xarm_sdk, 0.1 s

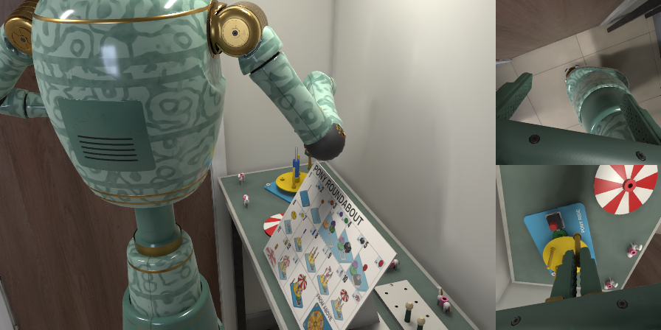R 344 -367 207, 9 11 -99, -76 65 0, 6. L 235 199 177, 21 -2 -98, -12 -99 0, 110. Base. Camera -1022 -480 866, 87 19 -46, 20 -98 -4
right.set_servo_cartesian([343.7, -367.2, 206.9, -179.9, 8.1, -130.3])
right.set_gripper_position(50)
left.set_servo_cartesian([235.3, 198.7, 177.3, 180.0, -12.2, -6.6])
left.set_gripper_position(850)
base.move(0.0, 0.0, 0.0)

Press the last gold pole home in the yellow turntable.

right.set_servo_cartesian([381.3, -320.1, 203.4, -179.5, 8.4, -128.7])
right.set_gripper_position(0)
left.set_servo_cartesian([235.1, 198.8, 177.4, 179.9, -12.2, -6.6])
base.move(-0.1, -0.1, 0.0)
